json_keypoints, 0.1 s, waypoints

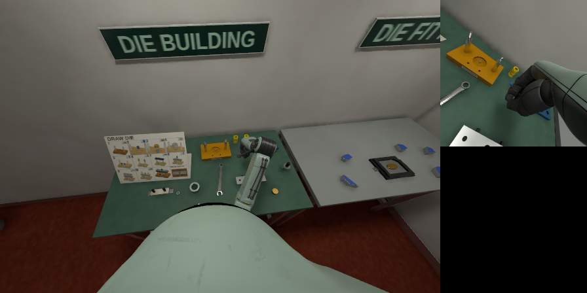R 561 -196 160, 0 0 -100, 100 4 0, 0, tips 19 50 148, 30 63 150, 8 62 150, -13 50 73. Base. Head -6 52. Camera 105 -8 846, 61 -6 -79, -10 -99 0
{"arm": {"points": [561.7, -195.4, 279.6, 551.4, -196.2, 159.6, 571.3, -195.4, 159.5], "thumb": [19.4, 50.5, 148.4], "index": [30.4, 63.4, 149.9], "middle": [7.8, 62.3, 149.5], "ring": [-13.2, 49.7, 72.6]}, "base": [0.0, 0.0, 0.000], "head": [-0.101, 0.909]}

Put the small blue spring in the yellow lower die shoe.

{"arm": {"points": [561.7, -195.4, 279.6, 551.4, -196.1, 159.6, 571.3, -195.3, 159.5], "thumb": [19.6, 52.9, 147.7], "index": [30.1, 62.0, 149.6], "middle": [7.7, 61.0, 148.9], "ring": [-13.2, 49.7, 72.7]}}
